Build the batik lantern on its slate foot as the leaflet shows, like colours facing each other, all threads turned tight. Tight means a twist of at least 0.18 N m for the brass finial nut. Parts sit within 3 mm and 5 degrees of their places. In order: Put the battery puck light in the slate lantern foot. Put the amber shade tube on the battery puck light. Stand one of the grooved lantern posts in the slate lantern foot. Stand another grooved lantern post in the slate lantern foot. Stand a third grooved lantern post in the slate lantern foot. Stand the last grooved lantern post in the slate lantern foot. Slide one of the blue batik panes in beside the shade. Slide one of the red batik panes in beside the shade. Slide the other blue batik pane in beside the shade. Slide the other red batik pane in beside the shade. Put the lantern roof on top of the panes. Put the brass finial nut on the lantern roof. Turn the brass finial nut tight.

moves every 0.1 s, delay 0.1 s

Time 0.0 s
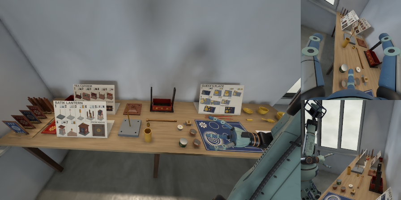C537 R573611331408521534534499594142t500418647i571541647m429541647e586527289 E478537

hold
E511502
E535506
E565512
E585515
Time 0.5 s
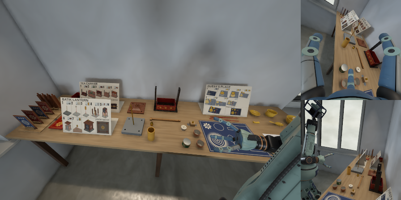C537 R580610325411521541541499591142t500418647i571541647m429541647e590527282 E483538

E584515
E560510
hold
hold
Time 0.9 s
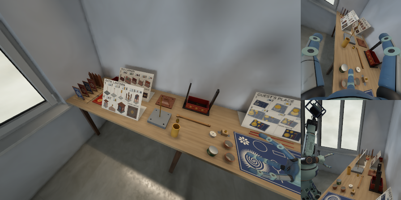C541 R607609292429521568569499572142t500418647i571541647m429541647e602525248 E502541

hold
hold
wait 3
B499502498
B498506493
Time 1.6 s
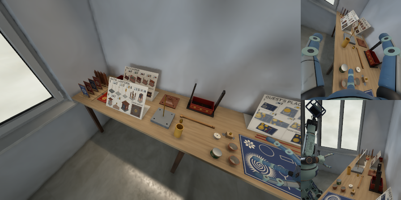C541 R608609291430521569570499571142t500418647i571541647m429541647e602525247 E503541

B496512487
B494517482
B493521477
B492526473
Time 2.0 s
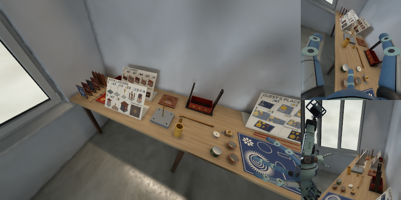C541 R608609291430521569570499572142t500418647i571541647m429541647e601525246 E503541

B491529469
B490532466
B489535463
B489537461
